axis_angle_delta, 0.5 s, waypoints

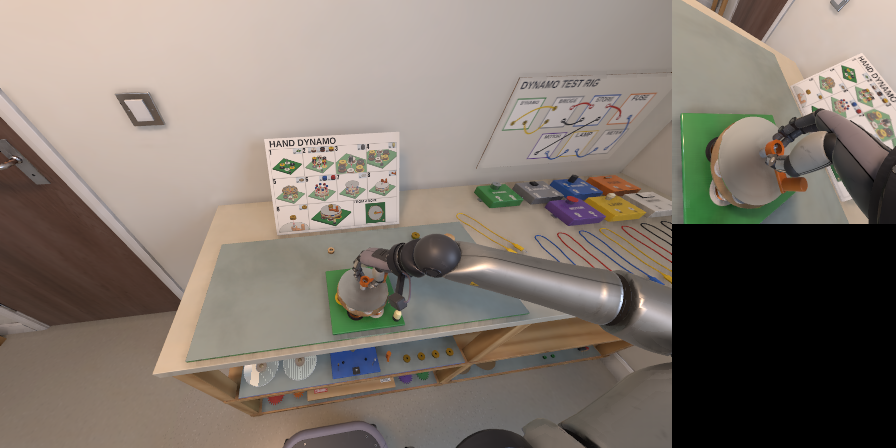R 408 -119 89, 1 10 -100, 80 60 7, 18, tips 12 24 105, 20 54 106, 6 55 105, -9 36 47. Base. Camera 132 -13 545, 72 -9 -69, -13 -99 0

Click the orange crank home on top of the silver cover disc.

position: -0.1 0.4 -0.6; rotation: -1.00 -0.10 0.00 2.1; gripper: 0.3; thumb: 0.1 1.1 -0.3; index: -0.1 -0.6 -0.2; middle: 0.0 -0.5 -0.2; ring: 0.0 -0.1 0.0
base: 0.0 0.1 0.0
